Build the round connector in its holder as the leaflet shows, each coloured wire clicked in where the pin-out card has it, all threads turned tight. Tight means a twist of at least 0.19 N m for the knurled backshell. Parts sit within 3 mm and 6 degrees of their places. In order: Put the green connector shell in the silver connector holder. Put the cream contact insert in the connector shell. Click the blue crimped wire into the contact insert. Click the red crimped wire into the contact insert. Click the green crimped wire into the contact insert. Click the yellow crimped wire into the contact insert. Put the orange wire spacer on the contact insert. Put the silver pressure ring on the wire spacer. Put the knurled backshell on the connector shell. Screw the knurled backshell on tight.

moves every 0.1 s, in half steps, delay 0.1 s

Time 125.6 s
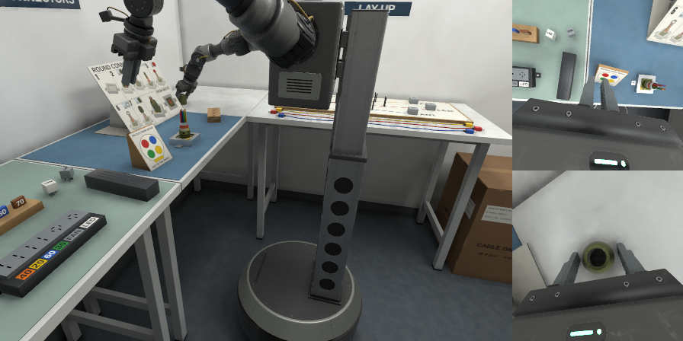C527 R393606675452582532555500584068e481528633 L412543464462591514535500594013e452466396

hold
R500500500500500500460
R500500500500500500490
R500500500500500500490
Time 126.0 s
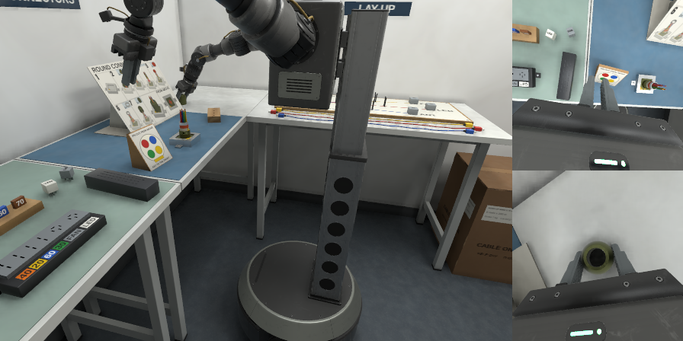C527 R393606675452582532555500583050e481528633 L412543464462591514535500594013e452466396

R500500500500500500490
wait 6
R502500502
hold
hold
hold
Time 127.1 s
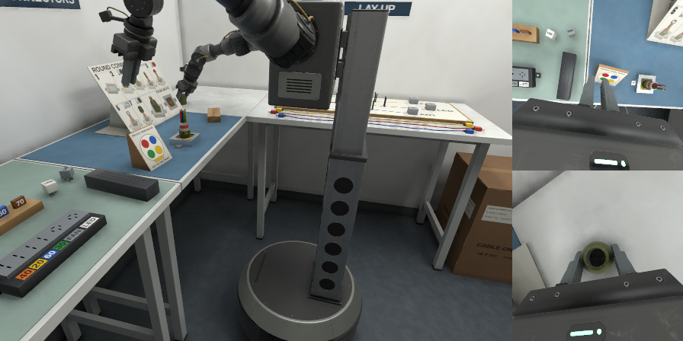C527 R393606675452582532555500584050e481528633 L412543464462591514535500594013e452466396

R500482500
R502462496
R517440476500494500500
R536432450500488498500e557428563
R555432424498484498500e569426566 Le500500502
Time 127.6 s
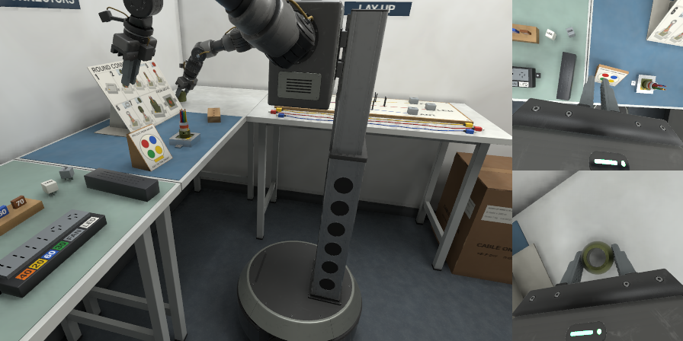C527 R395598672451582531553500585050e488518641 L412544464462591514535500594013e452466396

R569438403496480496500
R575444394496478496500
R571446391498476496500
R569450387498476496500
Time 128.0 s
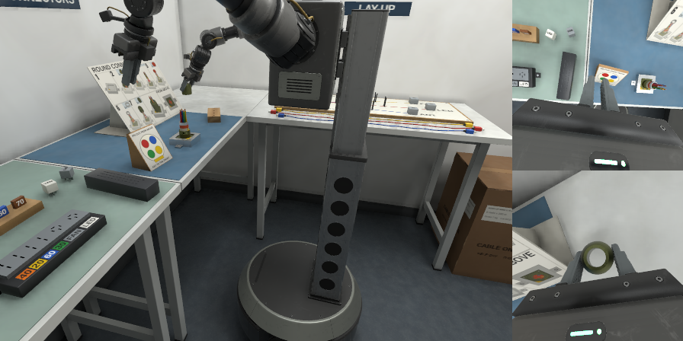C527 R408586653449583523541500591050e502507651 L412543464462591514535500594013e452466396

R566456383498476496500
R560464378498476496500e514466504
R553474371498476496500
R545484366498476498500
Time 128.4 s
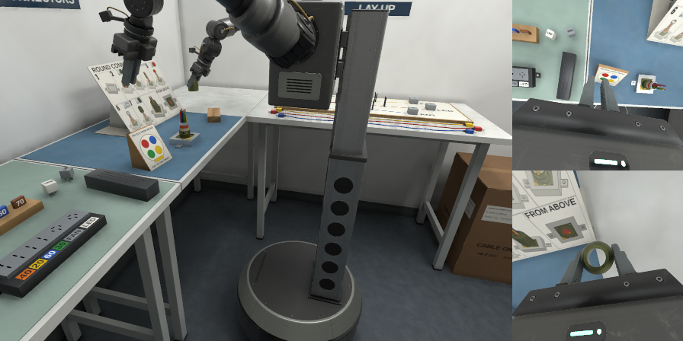C527 R421577629447584514525499597050e505501653 L412543464462591514535500594013e452466397

R538490363498476498500
R536494361498476498500
R534496361498476498500e439478453
R530494361498476500500e432476442
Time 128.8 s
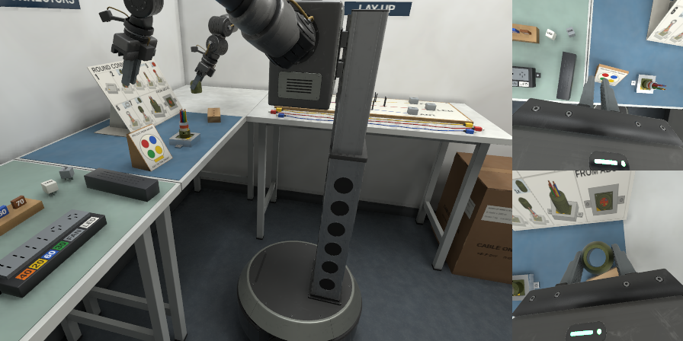C527 R429575602446584505509500600050e496498646 L412543464462591514535500594013e452466397

R524492358498476500500e426474429
R518488359498476502500e423476417
R510484360500478502500
R500478361500478504500
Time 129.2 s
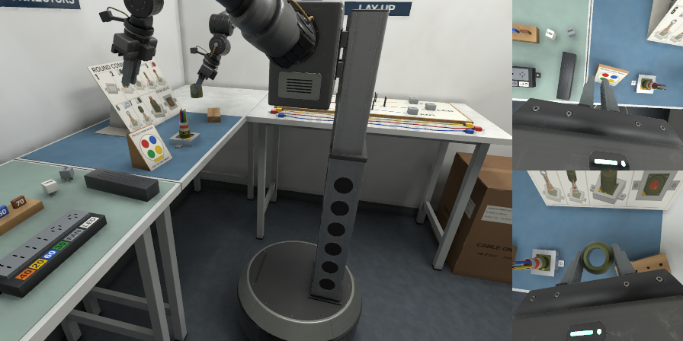C527 R433573574446584496493501600050e480492630 L412543464462591514535500594013e452465397

R492474360500476504500
R488472362498476504500
R485472363500476504500e455476398
R486480376500480504500e463482403
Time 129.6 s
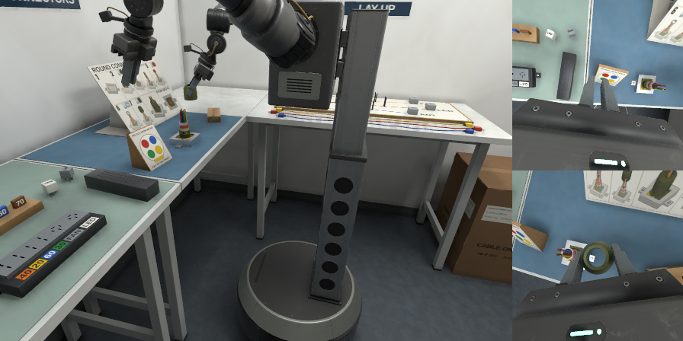C527 R431568546445583487477500597050e469488609 L412544464462591514535500594013e452466397

R488488392500482504500e470496414
R492508431e479512453
R497524472498494502500e488524481
R500524498
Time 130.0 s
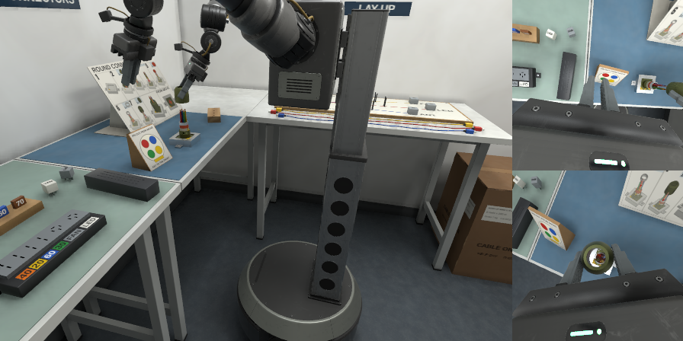C527 R429568527445582481467500594050e464489597 L412544463462591515535500594013e452466396

R502514504
R500504502
hold
hold
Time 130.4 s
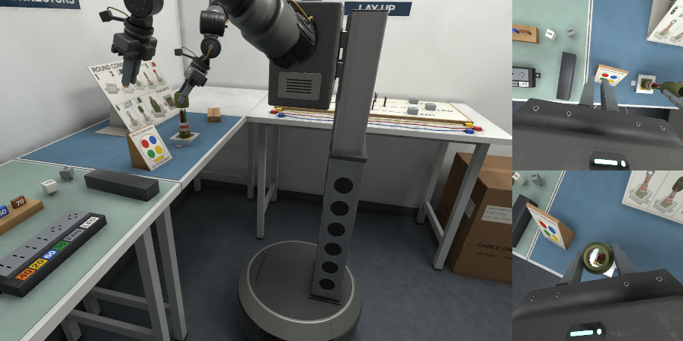C527 R429571527445581480466500594050e463491597 L412543464462591514535500594013e452466396

hold
hold
hold
hold
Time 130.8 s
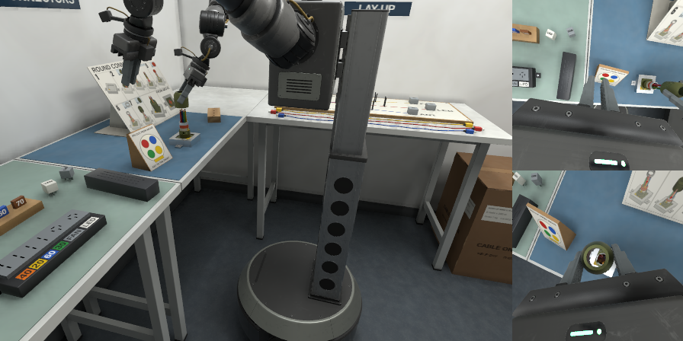C527 R429571527445581480466500594050e463491597 L412543464462591514535500594013e452466396

R502498500
hold
hold
hold
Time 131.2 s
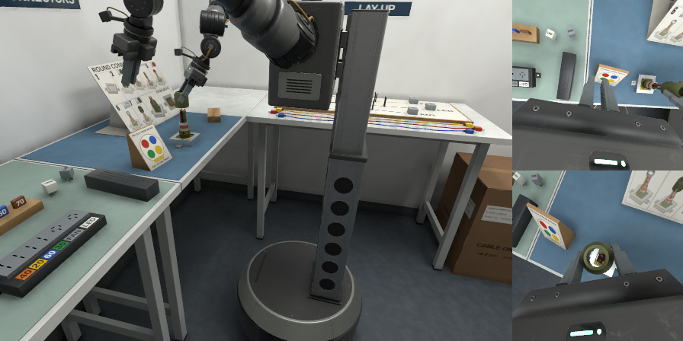C527 R429570527445581480466500594050e463491597 L412544464462591514535500594013e452466396

R500502502
R500506502
R500514502
R502520502
R502528500
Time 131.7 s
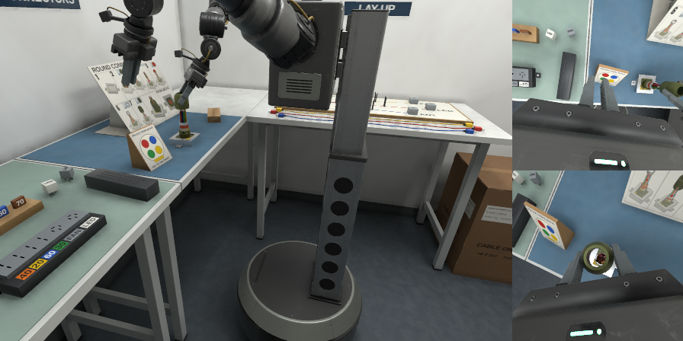C527 R429573527445581480466500594050e463493598 L412544464462591514535500594013e452466396

R502534500
R500538500
R500538500
R500538500
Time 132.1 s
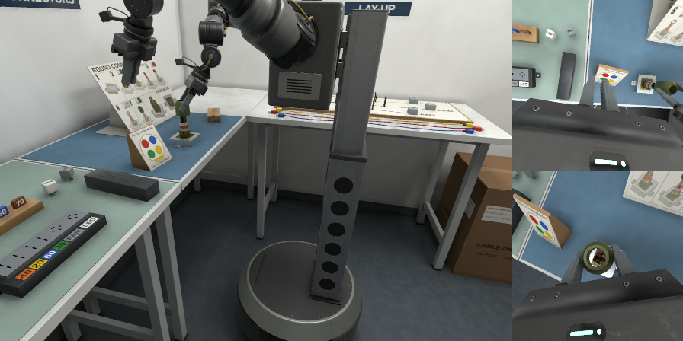C527 R429581527445581480466500594050e462500597 L412543464462591514535500594013e452466396

R500538500
R502538500
R502536500
R500530500
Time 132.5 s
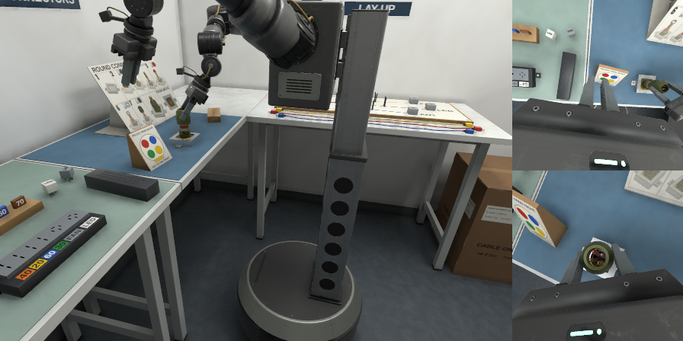C527 R429588527445581480466500594050e461507598 L412543464462591514535500594013e452466396

R500524500
hold
R502504500
hold
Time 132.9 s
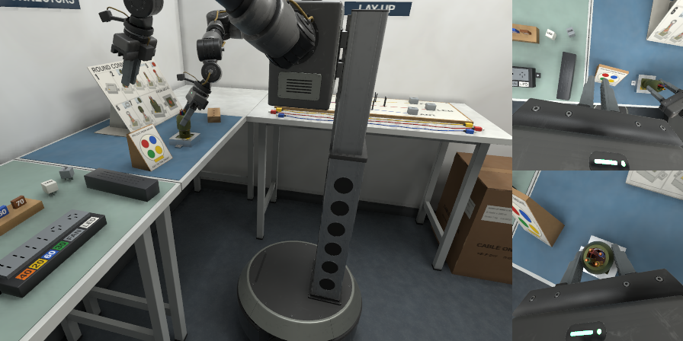C527 R429592527445581480466500594050e461510598 L412543464462591514535500594013e452466396

hold
R500502500
R500506500
R500510500
R502512500
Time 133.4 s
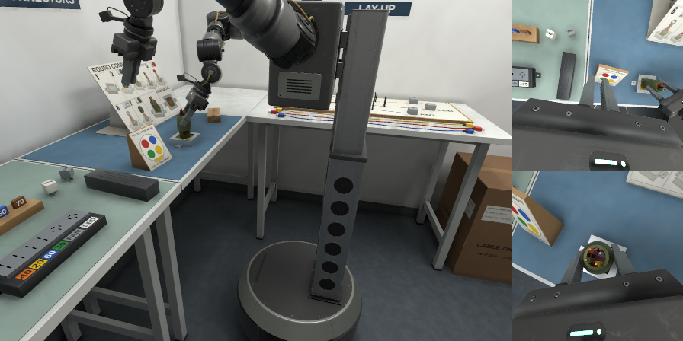C527 R429593527445581480466500594050e461511598 L412544464462591514535500594013e452466396

R502512500e498500496
R500510500e498498496
R500506500e498500498
R500504500e500504500
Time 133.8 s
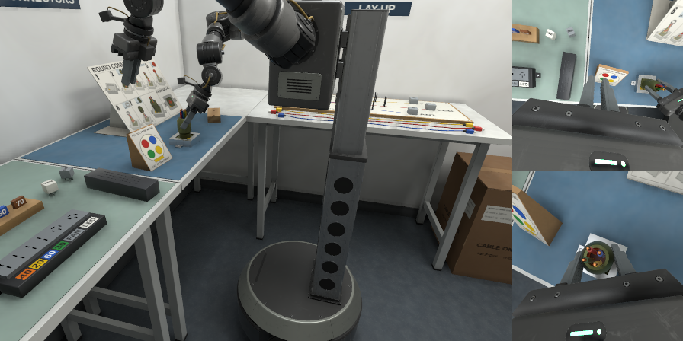C527 R429595527445581480466500594050e461511597 L412543464462591514535500594013e452466396

R500500500500500500500
hold
hold
hold
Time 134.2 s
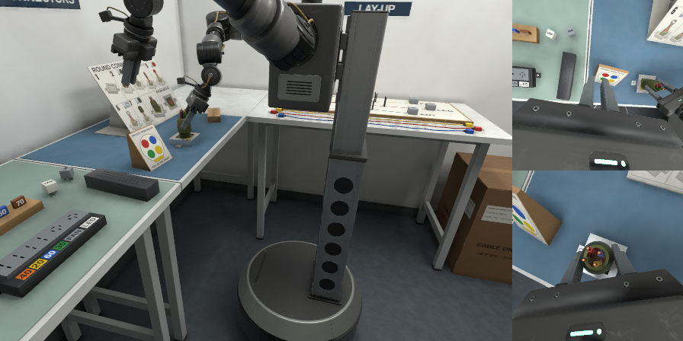C527 R429595527446582481466500594050e461511597 L412543464462591514535500594013e453466396

hold
hold
R500500500500500500515
hold
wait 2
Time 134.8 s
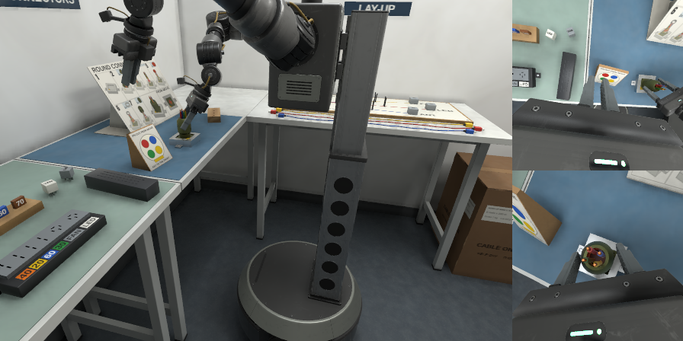C527 R429595527446582481466500594065e461511597 L412543464462591514535500594013e453466396

hold
R502500500505492489500
R502502498511482473500
R502500498518466464500
R506500499520452462500
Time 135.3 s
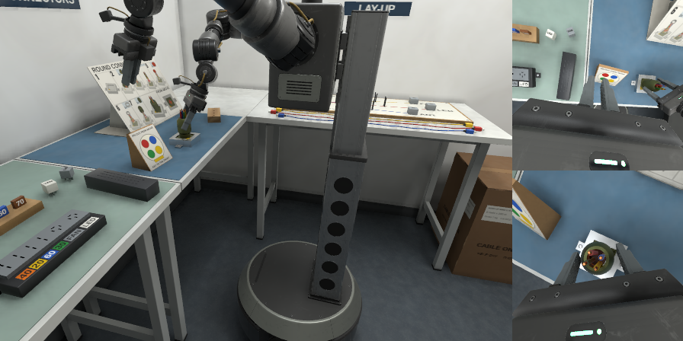C527 R429595527461590481455499589065e461508596 L412543464462591514535500594013e453466396

R508502499526438465500
R510504501530426467500
R510504503535410472500
R509502505537396478500
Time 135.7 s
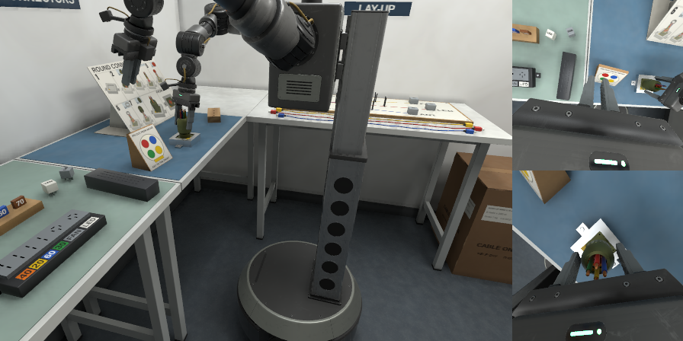C527 R431596527491599489417499555065e459502586 L412543464462591514535500594013e453466396

R506500505530388487500e498458411
R502500502515386496500
R502500504504386498500
R502500504500386500500
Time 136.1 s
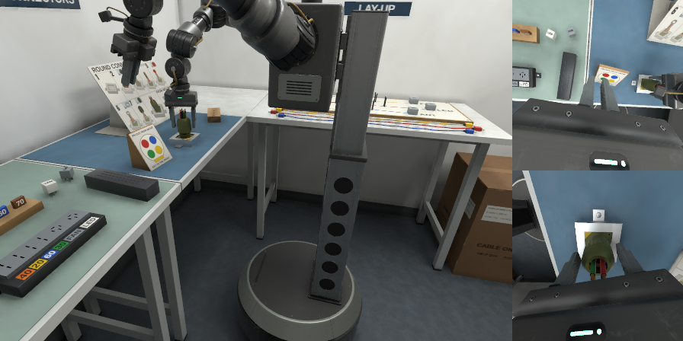C527 R431596528500600500402500480065e459495574 L412544464462591515535500594013e453466396

R500500502500384500500
R500500500498386500460
R502500498498418500460
R500498498500462500460
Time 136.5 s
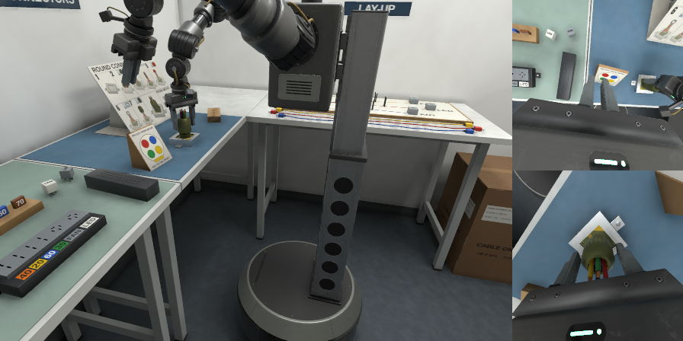C527 R431596528500600500441500419063e460490571 L412544464462591514535500594013e452466396

R500500500500490500460
R500500502500498500490
R500500502500500500490
R500500500500500500490
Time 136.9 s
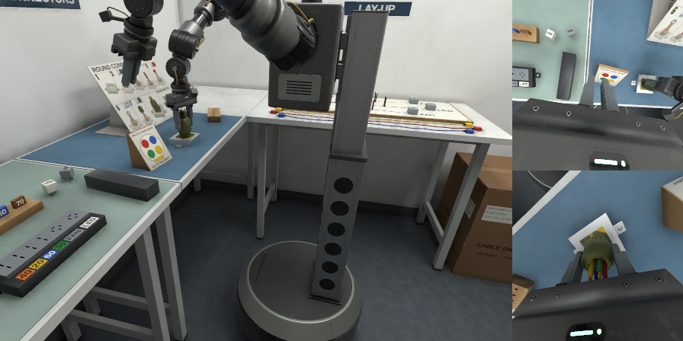C527 R431596528500600500445500416050e460489570 L412543464462591514535500594013e453466396

hold
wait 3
R500500500500546500500
R500500500500592500500
R500500502500618500500
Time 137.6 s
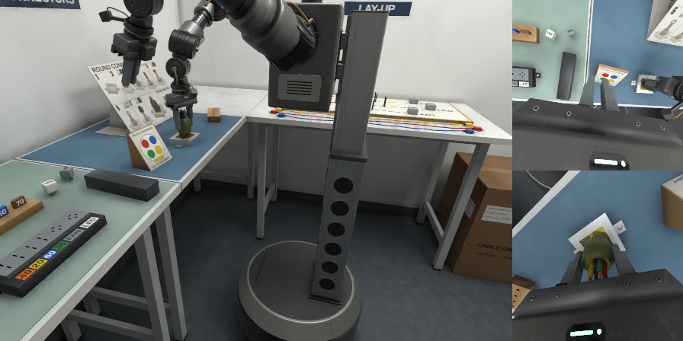C527 R431596528500600500430500429050e460492572 L412544464462591514535500594013e453466396

R502500502500616500500
R502500502500616500500
R502500502500616500500e496522514
R502500502500618500500
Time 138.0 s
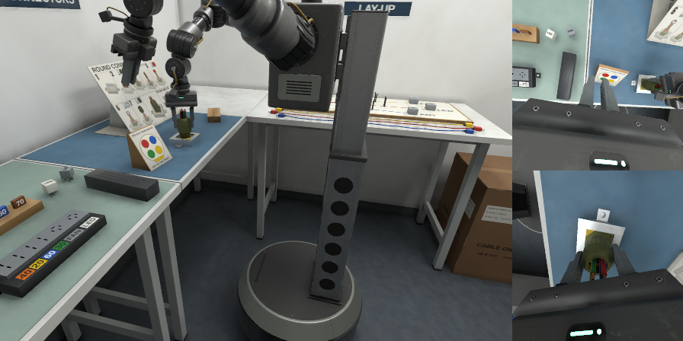C527 R431596528500600500400500503050e459497575 L412544464462591514535500594013e453466396

R502500502500618500500
R502500500500616498500
R502500500500616498500
R502500500500616500500e498514500
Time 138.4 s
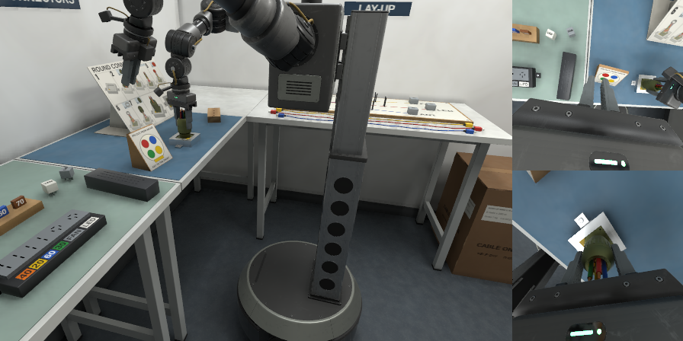C527 R431596528500600500434500575050e458503578 L412544464462591514535500594013e453466396

R504500500500618500500e500506504
R504500500500618500500e500498498
R504500500500616498500
R504500498498616498500e500498498
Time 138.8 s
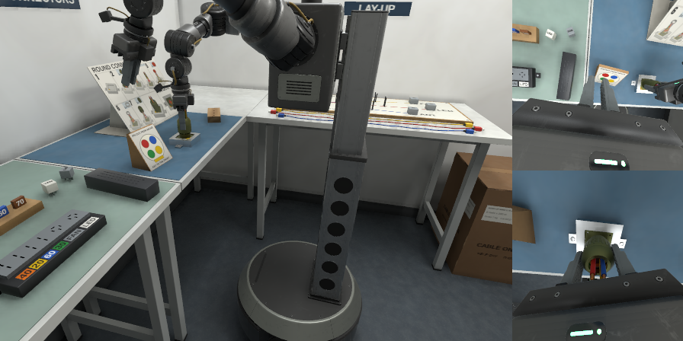C527 R431596528499600500520500598050e458504578 L412544464462591514535500594013e453466396

R504500498498618498500e500498498
R504500498500618500500e500494496
R502500498500616500500e500500500
R502500498498616498500e500500500
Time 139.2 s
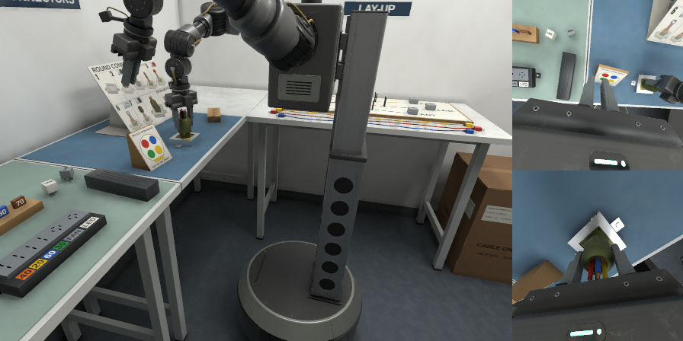C527 R431596528499600500580501560050e458504578 L412543464462591514535500594013e453466396

R502500498498616498500e500502502
R502500498500616500500e500498500
R502500498500618500500e500498498
R502500498500618500500e500500500
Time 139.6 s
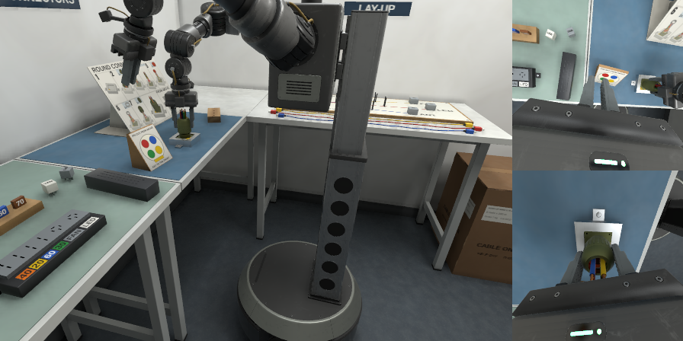C527 R431596528500600500596500472050e458503578 L412544464462591514535500594013e453466396

R500500498500612500500e500502502
R500500498500588500500e500496498
R500500498498560500500
R500500500500542500500
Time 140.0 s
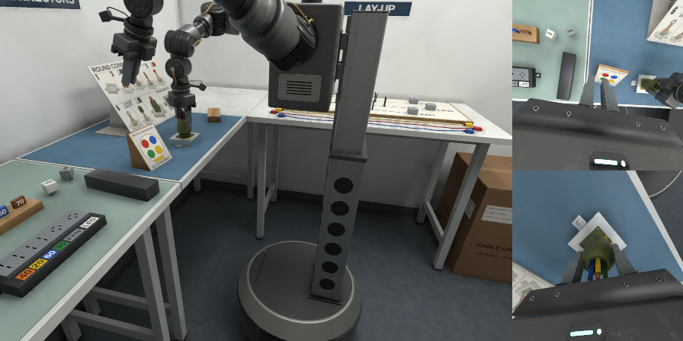C527 R431596528500600500564500424050e458503578 L412543464462591514535500594013e453466396

R500500500500538500500
R500500500500538500500
R500500500500544500500
R500500500500570500500e500506504
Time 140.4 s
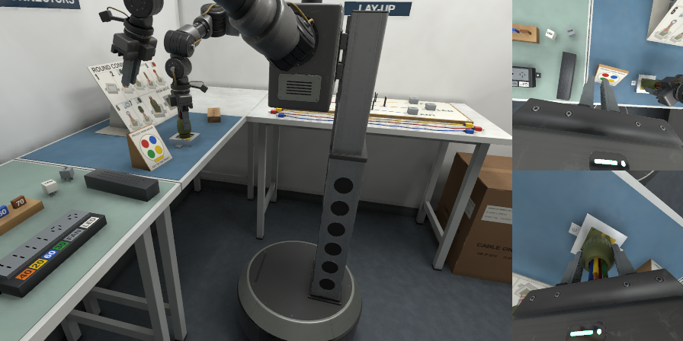C527 R431596528500600500541500409050e458506578 L412543464462591514535500594013e453466396

R500500500500590500512e500496498
R500500500500568500500
R500500500500522500500
R502500500500460500500
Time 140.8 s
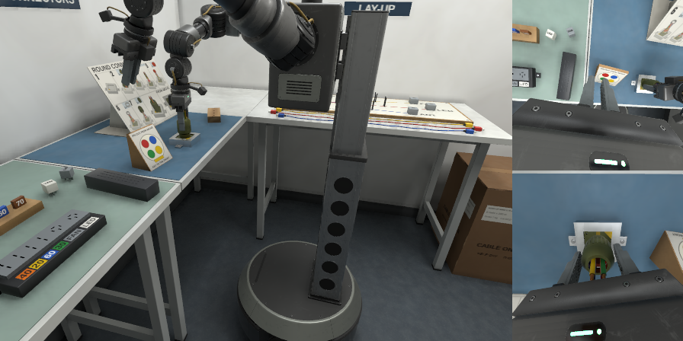C527 R431596528500600500495500400062e458506578 L412543464462591514535500594013e453466396

R500500500500410500500e503472494
R500500500500386500500
R500498500500382500500
R502500500500382500500
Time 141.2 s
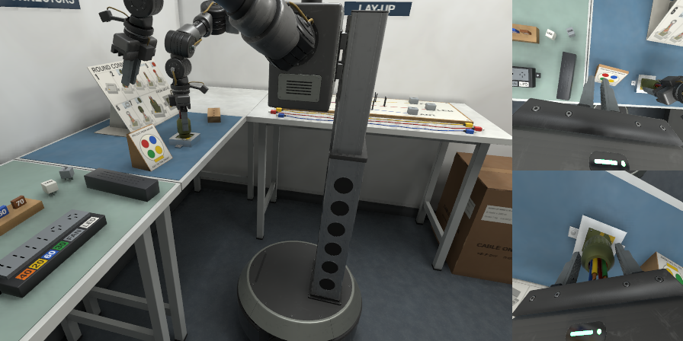C527 R431597528500600500552500415062e458501577 L412543464462591514535500594013e453466396

R500500500500380500500e506466487
R502500500500382500500
R500498500500382500500
R500498500500382500500
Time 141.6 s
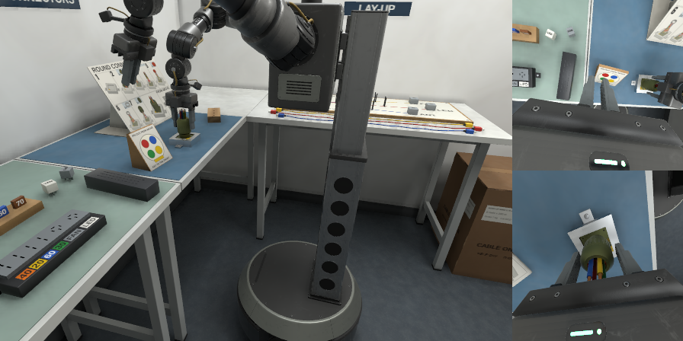C527 R431597528500600500598500481062e459495574 L412544464462591514535500594013e453466396

R500500500500382500500e503484490
R500500502500382500500e501496494
R502500500500382500500e500500502
R500500500500382500500e500502502
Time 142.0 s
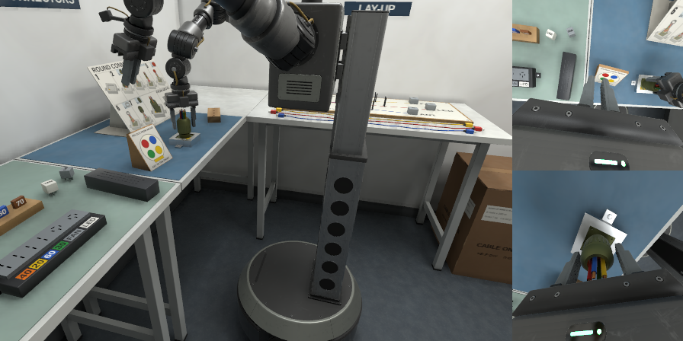C527 R431596528500600500580500561062e459493572 L412544464462591514535500594013e453466396

R500500500500382500500e500502502
R500500500500380500500e500500498
R500500500500380500500e500500502
R500500500500380500500
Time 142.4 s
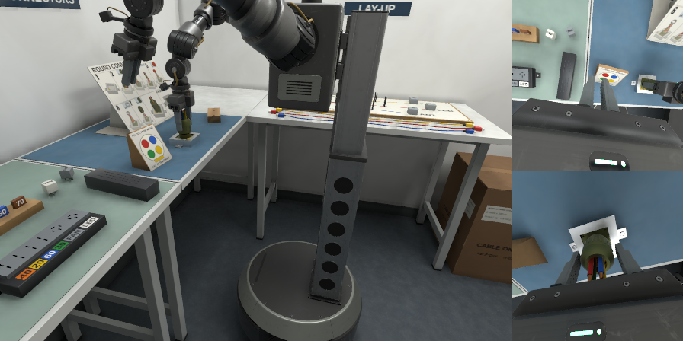C527 R431596528500600500508500600062e459493572 L412543464462591514535500594013e453466396

R500500500500382500500e500500500
R500498500500380500500e500504504
R502500502500382500500
R500500500498382500500e500500500
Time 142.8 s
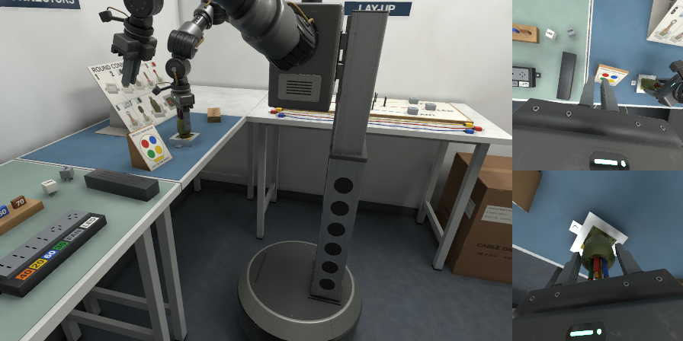C527 R431596528500600500432500573062e460492572 L412544464462591514535500594013e453466396

R500500500500382500500e499504506
R500500500500382500500e500504504
R500500500500380500500e500500502
R500500500500380500500e500498500
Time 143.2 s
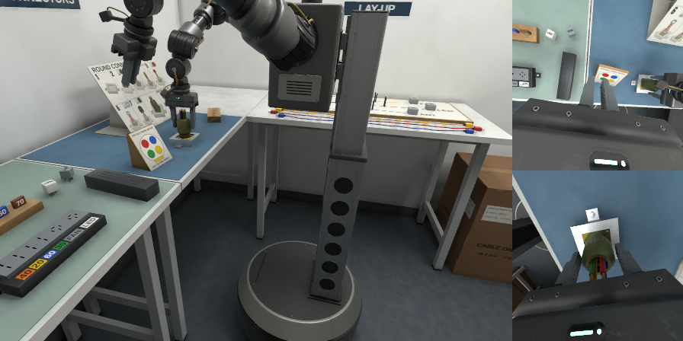C527 R431597528500600500401500489062e459493572 L412543464462591514535500594013e453466396

R500500500500380500500e500498500
R502500500500380500500
R502498500500390500460
R500498500500426500460
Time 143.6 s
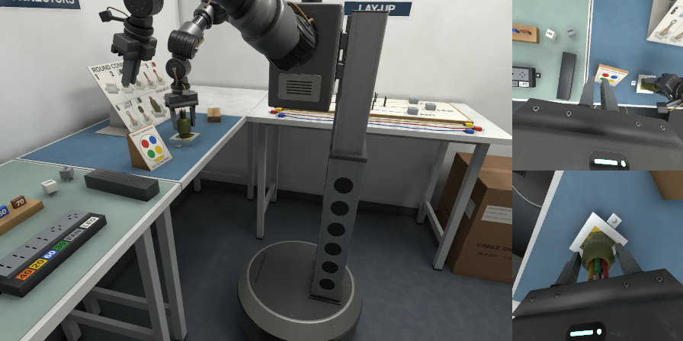C527 R431597528500600500434500425062e460490571 L412544464462591514535500594013e452466396

R500498500500470500460
R500500500500494500490
R500500502500500500490
R500500502500500500490
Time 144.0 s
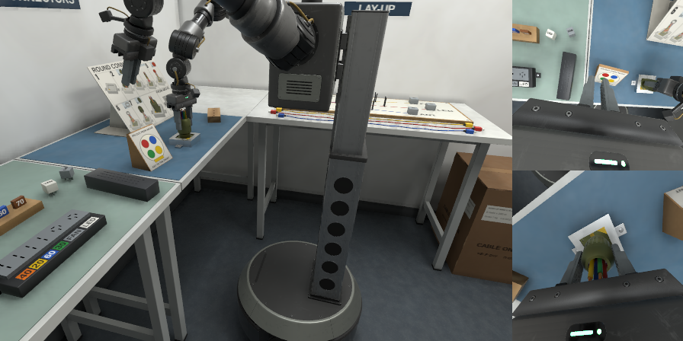C527 R431596528500600500452500412050e460489570 L412544464462591514535500594013e452466396

hold
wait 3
R500500500500548500500
R500500500500594500500
R500500500500616500500
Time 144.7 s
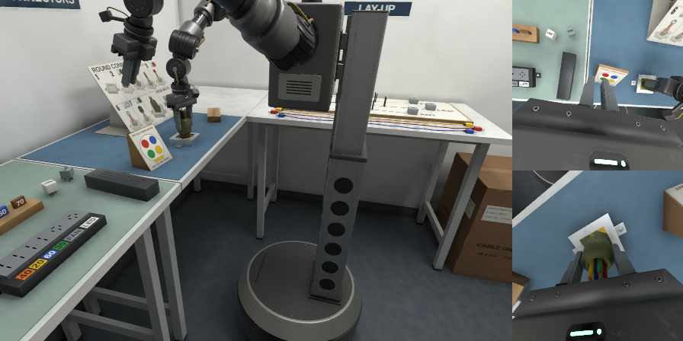C527 R431596528500600500435500424050e460492572 L412544464462591514535500594013e452466396

R502500502500618500500
R502500502500618500500
R502500502500618500500
R502500502500618500500
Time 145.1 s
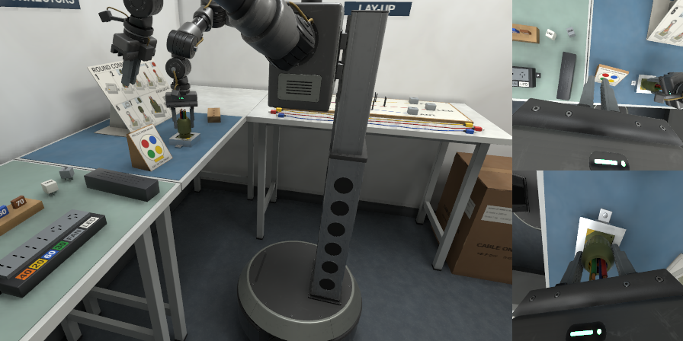C527 R431596528500600500400500496050e458498575 L412544464462591514535500594013e452466396

R502500500500620500500
R502500500500618500500
R502500500500618500500e497526506
R502500500498618500500e500510504
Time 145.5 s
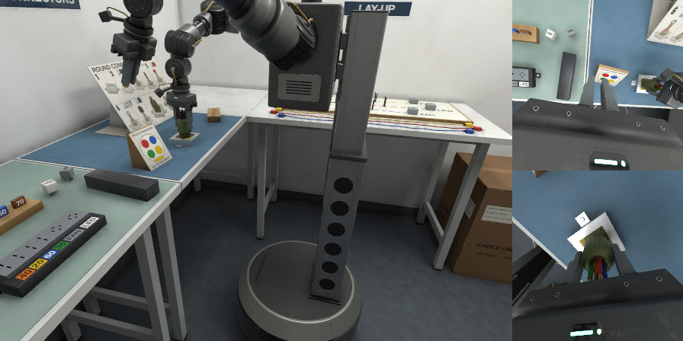C527 R431596528499600500430499572050e458504578 L412544464462591514535500594013e452466396

R502500500498618500500e500498498
R502500500500618500500e500498500
R502500500500618500500e500498500
R502500498498618498500e500502500
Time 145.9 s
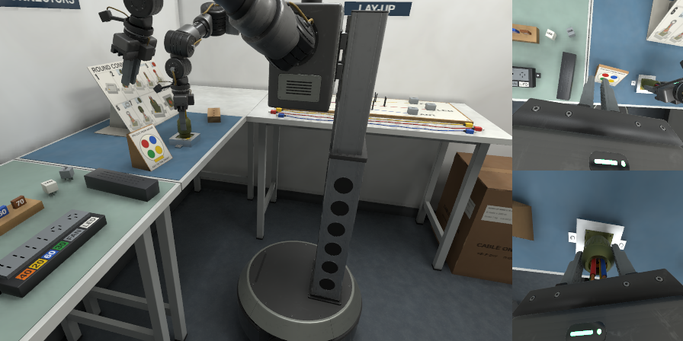C527 R431596528499600500506500600050e458504578 L412543464462591514535500594013e452466396

R502500498498614498500e500498498
R502500498500588500500e500496498
R504500498500560500500
R502500498500544500500
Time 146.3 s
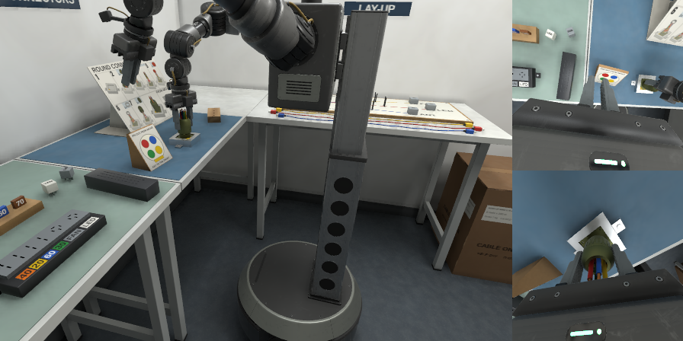C527 R431597528499600500569500573050e458504578 L412543464462591514535500594013e452466396

R502500498500538500500
R502500498498538500500e500498498
R502500498498544500500e501492494
R502500498498570500500
